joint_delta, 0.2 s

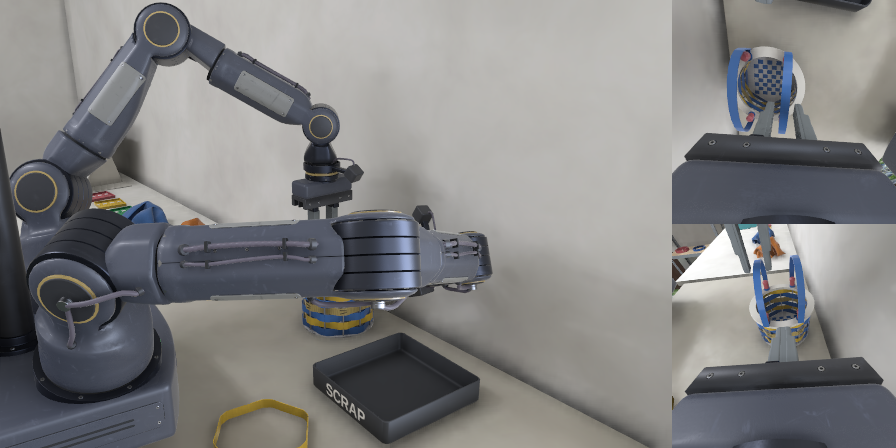R joints 36 72 52 70 -6 62 -99, 567 -77 146, -8 90 -43, 100 9 0, 0. L joints -26 46 -8 83 -15 60 -53, 516 50 189, 0 0 -100, -99 -13 0, 27. Torso joints 561. Base. Camera -23 -924 576, 48 82 -31, 86 -51 -1

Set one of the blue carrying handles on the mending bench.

R504487495518500480514527 L499500499502500499503481 B500500500
